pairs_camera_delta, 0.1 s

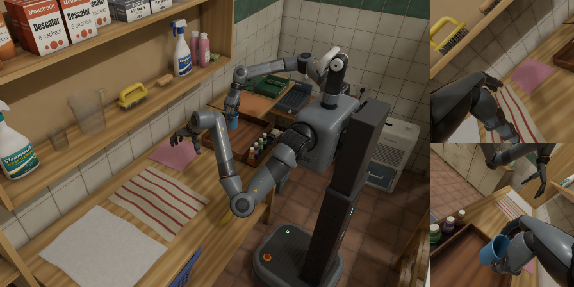R 94 -149 1705, -1 78 63, -49 55 -68, 50, tips 17 13 124, 27 80 125, 6 80 124, -14 43 57. L -119 12 1405, 1 78 62, 77 40 -51, 96, tips 17 13 122, 29 -106 123, 6 -107 125, -18 -107 121. Base. Camera 1969, 0 -78 -62

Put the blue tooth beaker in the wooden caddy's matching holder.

R: position x=+52 y=-2 z=+4 rotation rx=-0.3 ry=-6.7 rz=-6.0 grip=-15 thumb thumb_x=+1 thumb_y=+8 thumb_z=-1 index index_x=+0 index_y=-4 index_z=-1 middle middle_x=+0 middle_y=-5 middle_z=-1 ring ring_x=+0 ring_y=-1 ring_z=+1 | L: position x=+0 y=+0 z=+0 | base forward=+0 left=+0 turn_left=+0.0
